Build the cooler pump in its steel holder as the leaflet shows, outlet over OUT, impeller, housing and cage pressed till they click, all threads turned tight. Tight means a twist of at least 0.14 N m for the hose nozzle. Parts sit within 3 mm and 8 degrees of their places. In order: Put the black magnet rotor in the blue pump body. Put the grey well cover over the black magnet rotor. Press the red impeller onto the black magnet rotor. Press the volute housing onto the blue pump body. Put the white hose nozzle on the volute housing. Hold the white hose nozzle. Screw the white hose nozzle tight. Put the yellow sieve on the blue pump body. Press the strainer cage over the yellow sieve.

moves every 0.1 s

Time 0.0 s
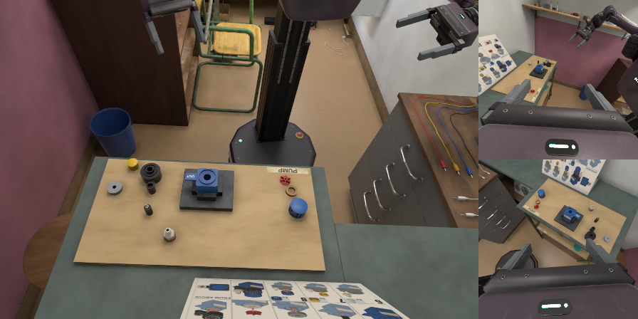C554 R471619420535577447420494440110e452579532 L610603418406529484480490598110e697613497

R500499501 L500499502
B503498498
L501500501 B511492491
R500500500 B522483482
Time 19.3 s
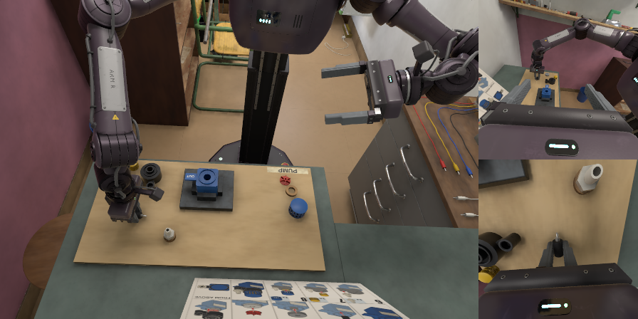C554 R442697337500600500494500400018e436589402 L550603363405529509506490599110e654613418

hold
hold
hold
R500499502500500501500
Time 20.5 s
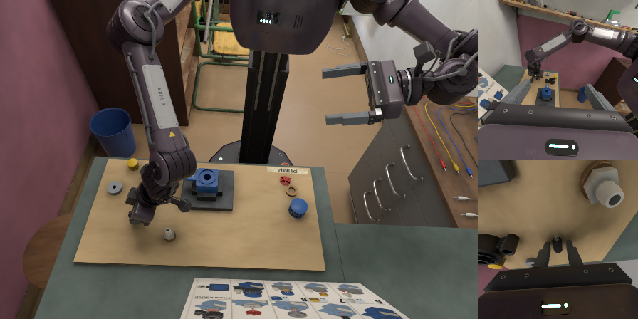C554 R442695337453588502495500400032e453592393 L550603363405529509506490599110e654613418

R499499502500500506500
hold
hold
hold
hold
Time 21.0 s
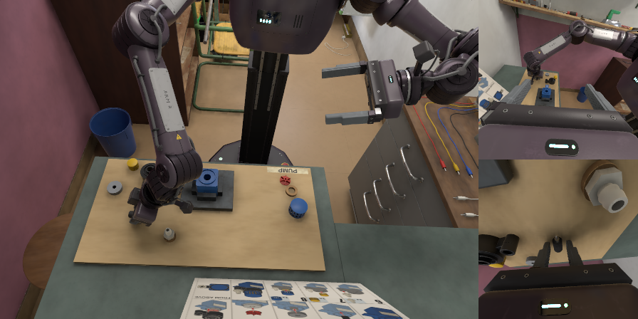C554 R442695337450586502495500400032e456593392 L550603363405529509506490599110e654613418

hold
R499500503500501499500
R498502504500502499480
R498502503500502500500
hold
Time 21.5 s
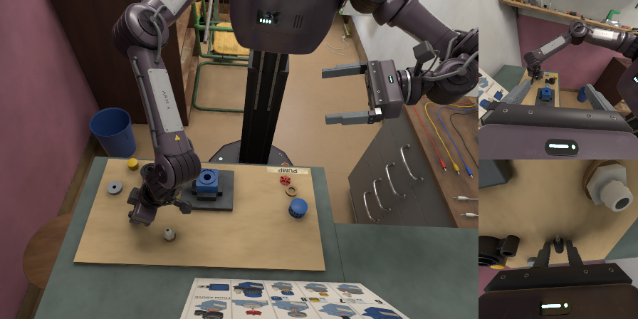C554 R442696337450587503493500400032e456593392 L550603363405529509506490599110e654613418

hold
hold
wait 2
R499499501500500500494
hold
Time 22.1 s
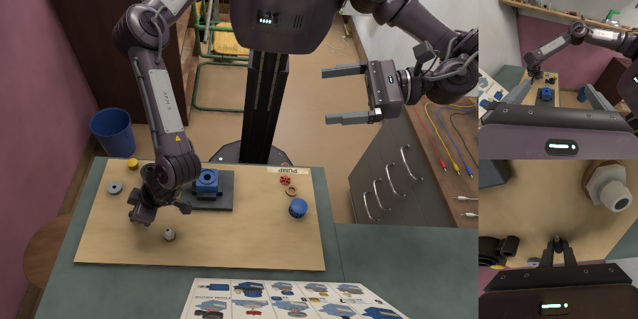C554 R442696337450587504492500400018e456593392 L550603363405529509506490599110e654613418

hold
R500489502500500499500
R500481502500501497500
R501485501499505489500
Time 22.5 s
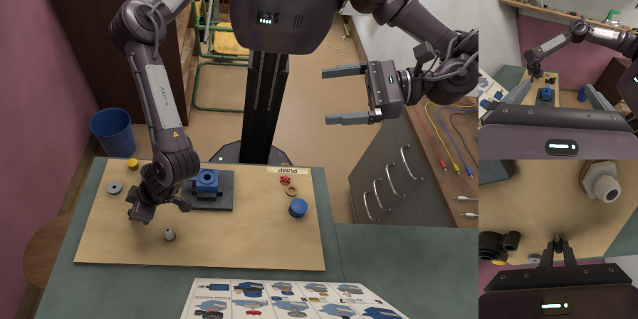C554 R442692337452588504492500400018e454590393 L550603363405529509506490599110e654613418

R503494501498509480500
R503498498496511475500
R503499497495511474500
R503499496495511475500
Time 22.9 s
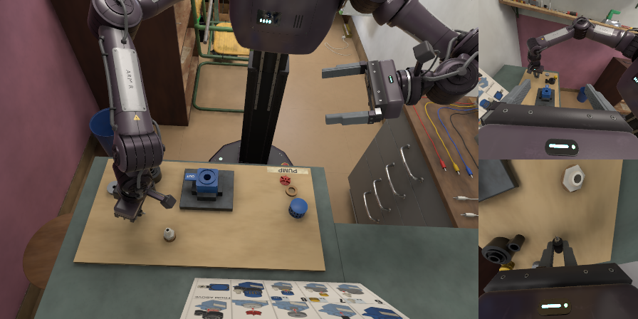C554 R443691336484599503477499403018e441588399 L550603363405529509506490599110e654613418

R503499496494511475500
R503498495492511476500
R503498494491512476500
R503498494490512476500
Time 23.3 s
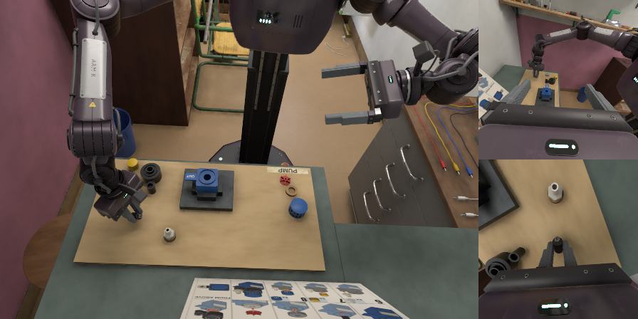C554 R445690333520598491460500408018e428592409 L550603363405529509506490599110e654613418

R503498493489511477500
R503498493488511477500
R502498492487511477500
R501498492486511478500
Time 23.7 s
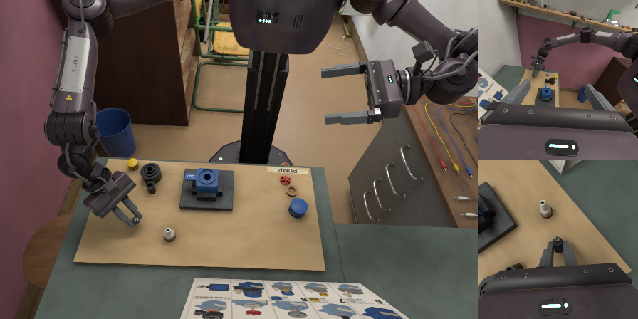C554 R446690329548582469445501416018e418600421 L550603363405529509506490599110e654613418

R501498493485512480500
R501499494485511481500
R501500495486510483500
R501503497489507488500
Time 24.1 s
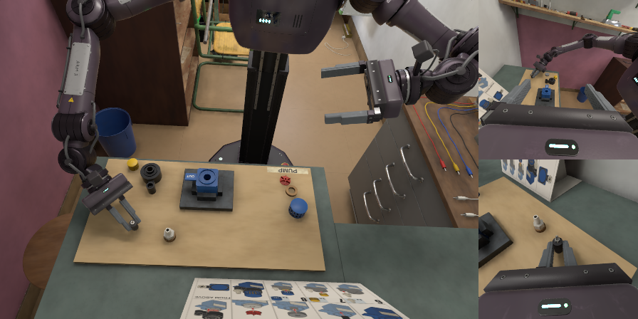C554 R445689326561557445433500426018e414609432 L549603363405529509506490599110e654613418

R501506500493504493500
R502508501
R501509501
R501507501
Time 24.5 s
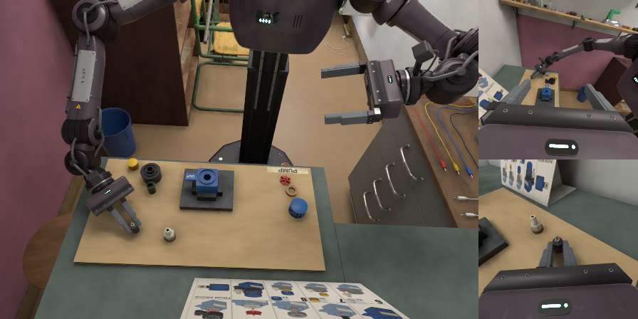C554 R445693325562550439430500428018e415614434 L549603363405529509506490599110e653613418

R501505501
R501502501
hold
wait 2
R501499502500500500512
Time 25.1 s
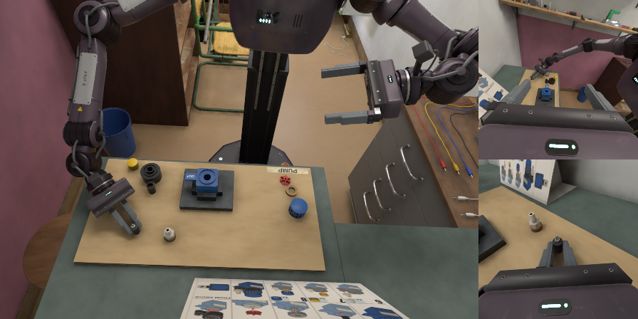C554 R445694325562550439430500428018e416615433 L550603363405529509506490599110e654613418

hold
hold
hold
hold
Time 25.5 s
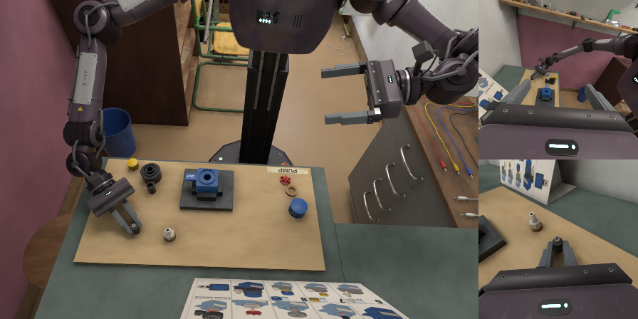C554 R445694325562550439430500429025e416615433 L550603363405529509506490599110e654613418

hold
hold
hold
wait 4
R501497500502506502500
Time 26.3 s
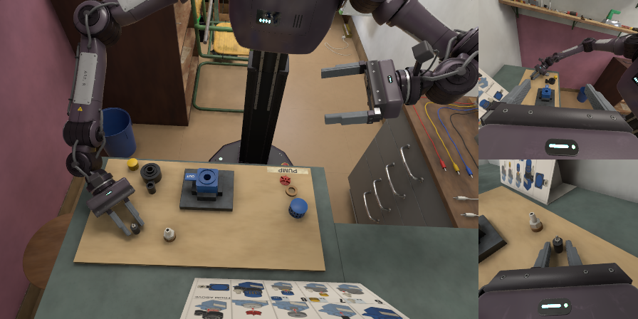C554 R445694325561550439429500429030e416615433 L549603363405529509506490599110e654613418

R501495500504512503500
R500494501505516504500
R500494501506518505500
R500493500507519505500
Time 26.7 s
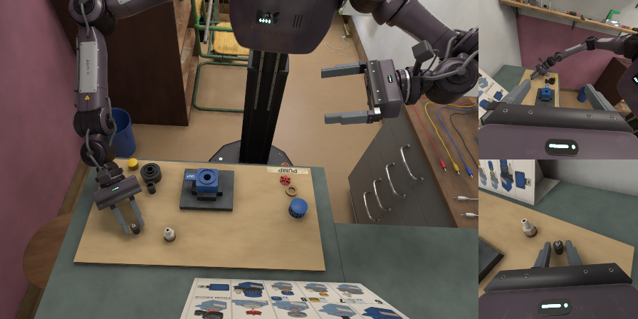C554 R445692325541559431414500449030e412611439 L550603363405529509506490599110e654613418

R500493499507519504500
R500493499507519504500
R500494500507518503500
R500495500506514502500
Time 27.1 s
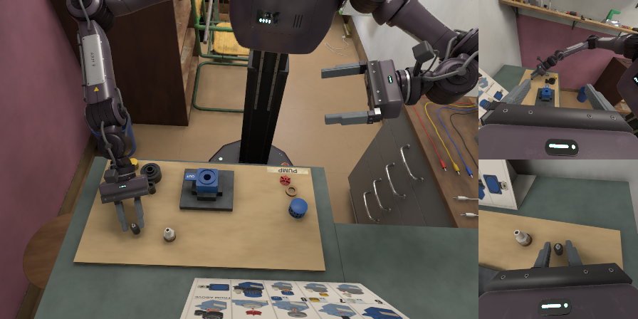C554 R445690324519568429403500475030e411609440 L550603363405529509506490599110e653613418

R500496500504510501482
R500498500502506501500
hold
hold
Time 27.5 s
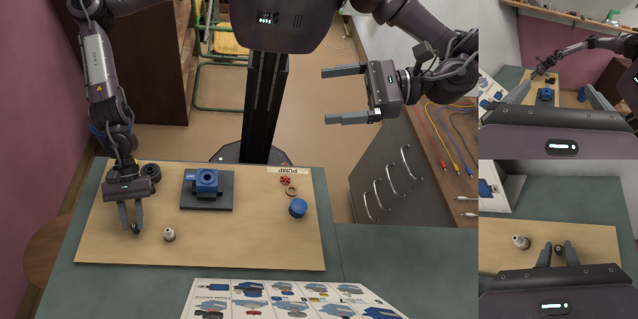C554 R445689324513570430402500482019e412609439 L550603363405529509506490599110e653613418

hold
hold
hold
R500499502500500500494
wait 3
R501489502
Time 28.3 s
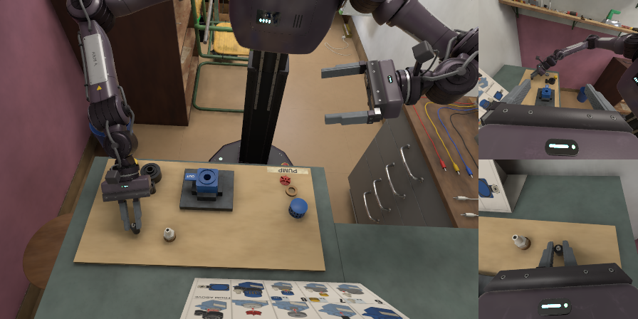C554 R445689324513571430402500482018e412609439 L550603363405529509506490599110e654613418

R503478503
R511468508
R520464515
R527467522
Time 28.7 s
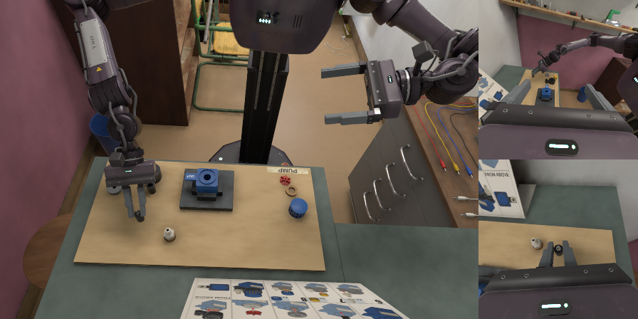C554 R451675329513570430402500482018e409605442 L549603363405529509506490599110e654613418

R532472525
R535478527
R536482528
R537486528e500496497
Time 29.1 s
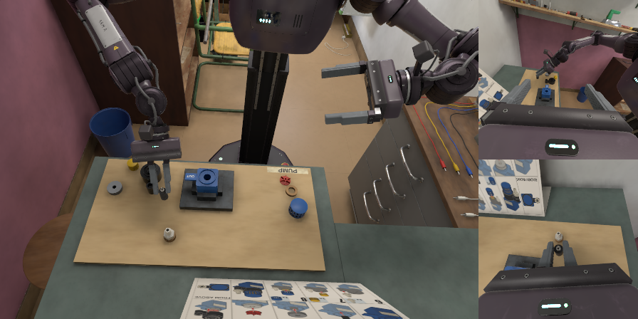C554 R467666340513570430402500482018e408602446 L550603363405529509506490599110e653613418

R538488529
R539491529
R538494530
R534498527
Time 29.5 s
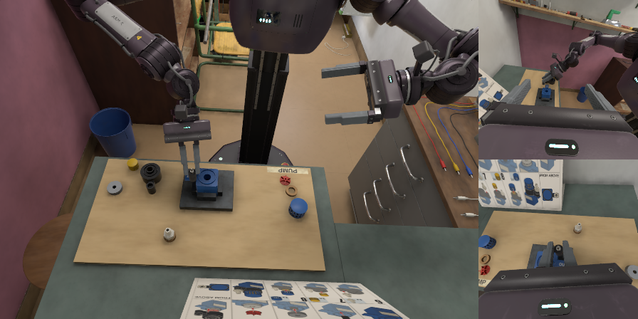C554 R484663353513570430402500482018e409602443 L550603363405529509506490599110e653613418

R528502522
R519507515
R509509508
R503506504
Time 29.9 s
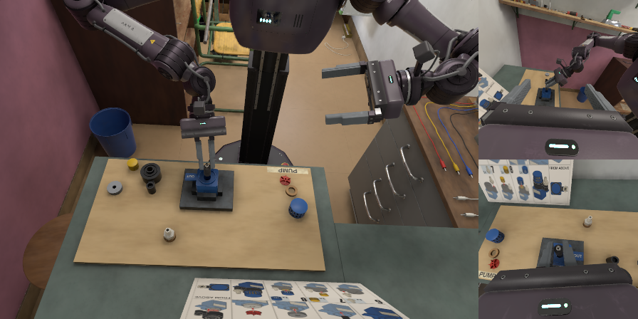C554 R491666358513571430402500482018e411606439 L550603363405529509506490599110e653613418

hold
hold
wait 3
R499500501
hold
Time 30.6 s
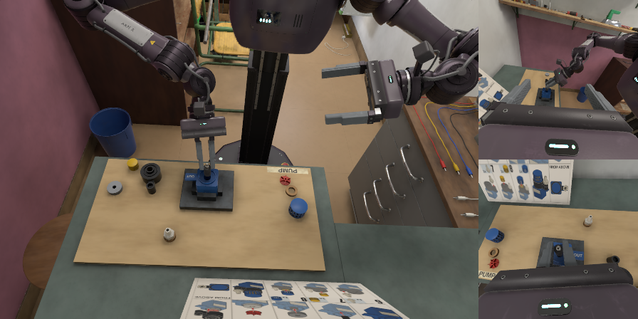C554 R490666358513570430402500482018e411606439 L550603363405529509506490599110e653613418

R499500501
hold
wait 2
R500501501
R499504500
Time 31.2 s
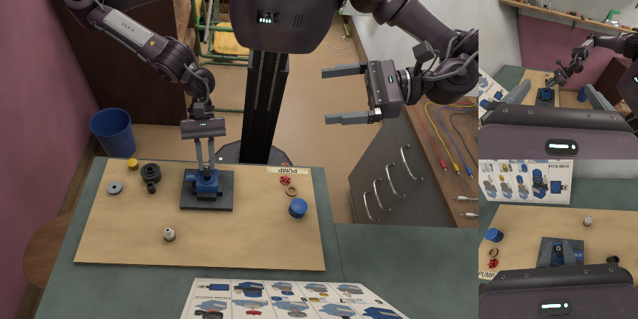C554 R490667358513571430402500482018e411606440 L550603363405529509506490599110e653613418

R499509500
R500513501
R500514502
R500514502
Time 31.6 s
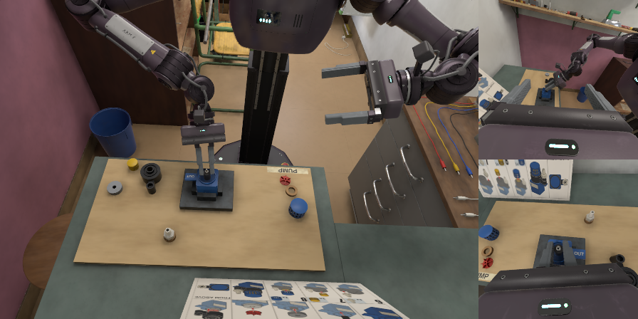C554 R490673358513571430402500482018e411608440 L550603363405529509506490599110e653613418

R500511501
R500508501
R500504501
hold
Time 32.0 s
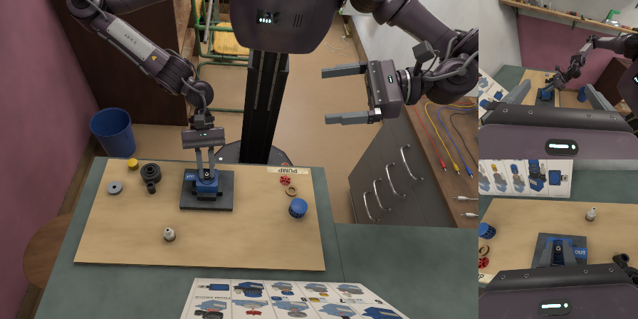C554 R490676357513570430402500482018e411609441 L550603363405529509506490599110e653613418

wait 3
R500500501500500500510
R500500501500500500505
hold
hold
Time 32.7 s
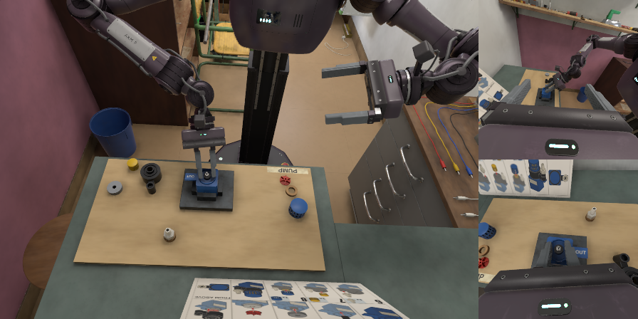C554 R490676357513570430402500482023e411609441 L550603363405529509506490599110e653613418

hold
hold
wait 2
R500490501
R499480501501500500537
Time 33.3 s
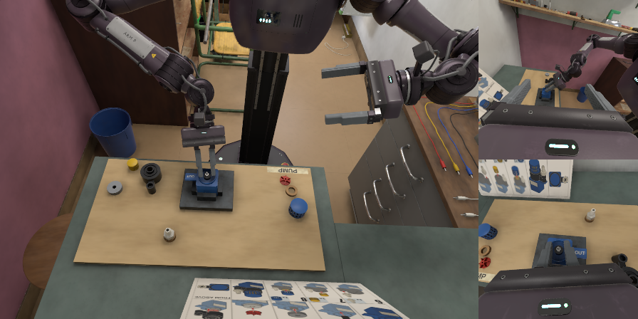C554 R490673358513571430402500482023e411609441 L550603363405529509506490599110e653613418

R493477500501504500500
R484481501502510500500
R469487499503514500500
R457493498503517500500
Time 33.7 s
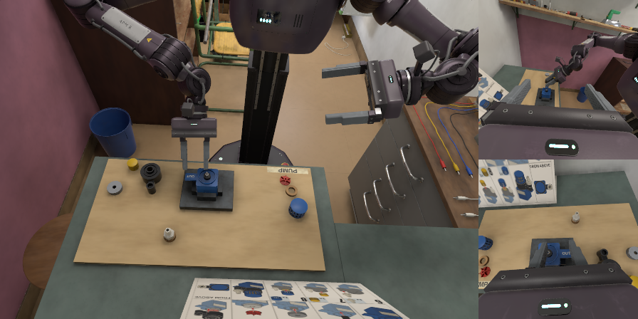C554 R480666357502573432400500498050e410606440 L550603363405529509506490599110e653613418

R449499498503518500500
R447503498503517500500
R448505499503515500500
R449506499503515500500
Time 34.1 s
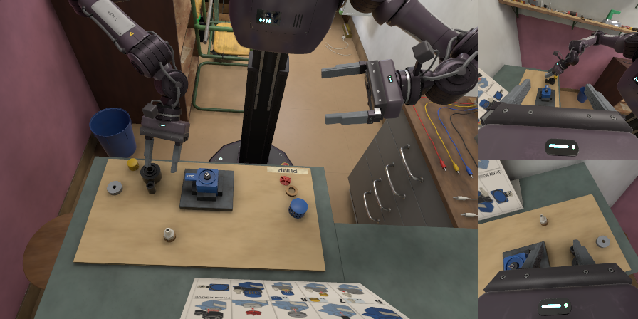C554 R457668357486576437403501522060e408601447 L550603363405529509506490599110e653613418

R450508499503515500500
R450510498502515500500
R450513499502516499500
R452515500503516499500
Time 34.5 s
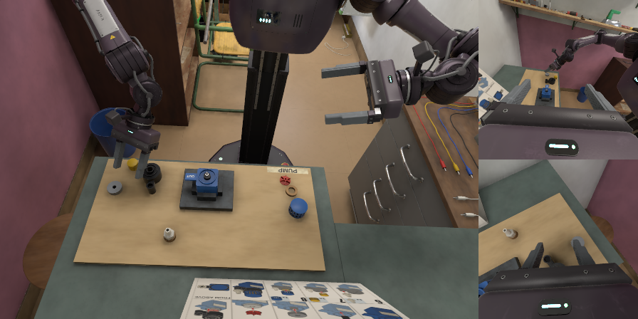C554 R435673356473579445411501545060e406599452 L550603363405529509506490599110e653613418

R458517500503515499500e500500496
R466518500502514499500
R478516501501512500500
R489514502501508500500
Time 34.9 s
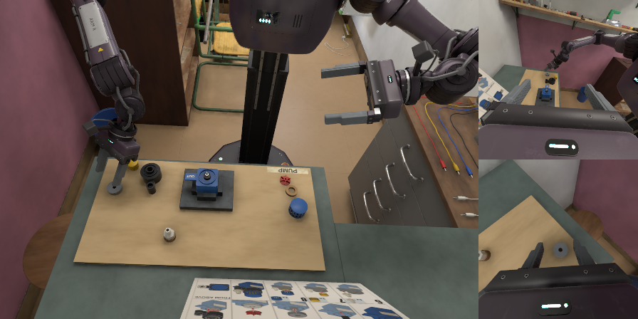C554 R422681356464581453421500561060e407600450 L549603363405529509506490599110e653613418

R496508501501504500500
hold
hold
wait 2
R501499501
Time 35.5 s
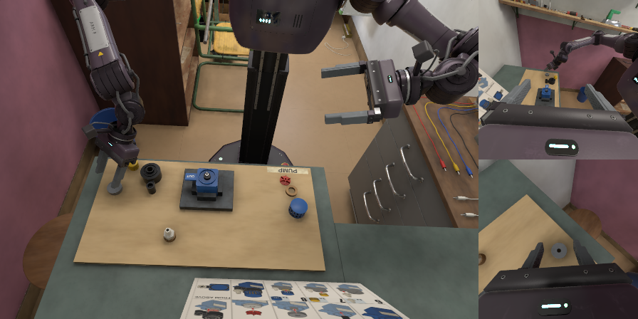C554 R421682356463581455423500563060e407601449 L550603363405529509506490599110e653613418

R502499501
hold
hold
hold
R500507501
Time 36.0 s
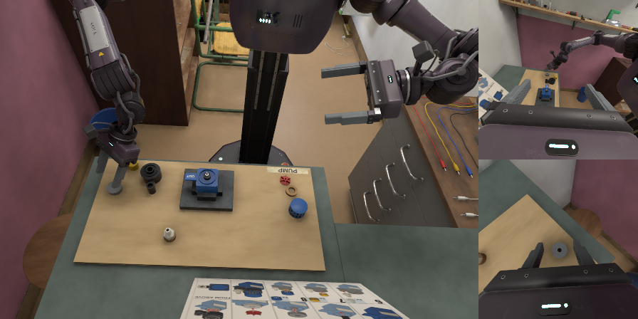C554 R422682356463581455422500563060e407601449 L550603363405529509506490599110e653613418

R500516501
R500521501
R500521501
R501517501
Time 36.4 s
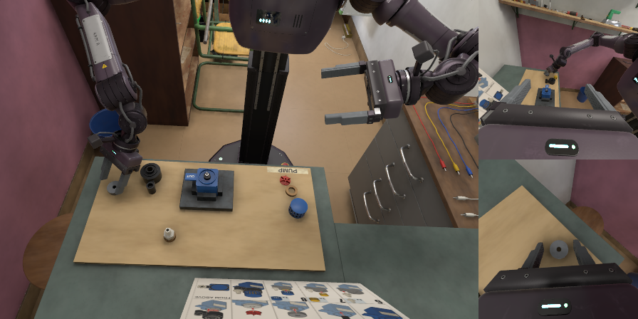C554 R422692356463581455423499563060e408604447 L550603363405529509506490599110e653613418

R501512501499500500500
hold
R500501502
R500499501
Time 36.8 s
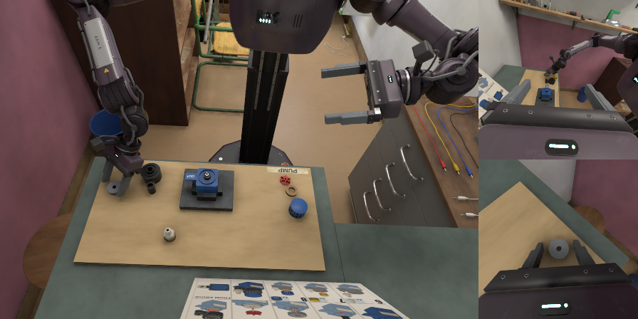C554 R422694356463581454423500563060e408605447 L550603363405529509506490599110e653613418

R500499501500500500475
hold
hold
hold
hold
